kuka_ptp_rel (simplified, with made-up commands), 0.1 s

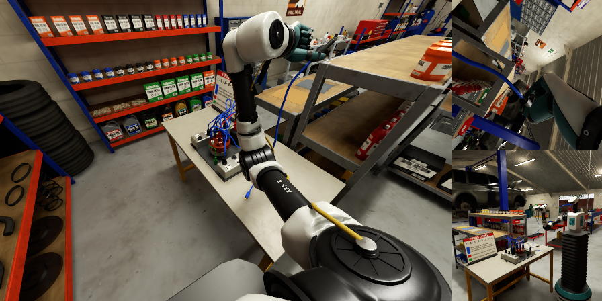R joints 61 18 105 -58 -99 -68, 364 -507 629, -42 -89 -18, 90 -43 -1, 7, tips 15 32 123, 15 61 125, 7 46 62, -10 43 56, -22 42 51. Torso joints 435. Base. Head -30 42. Camera 65 -48 725, 64 -37 -67, -50 -87 0

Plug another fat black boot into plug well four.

PTP_REL {A1 0.10, A2 -0.32, A3 0.05, A4 -0.35, A5 0.08, A6 -0.19}
GRIP(0.0)
SET_base({forward 4.2, left 8.0, turn_left -1.27})
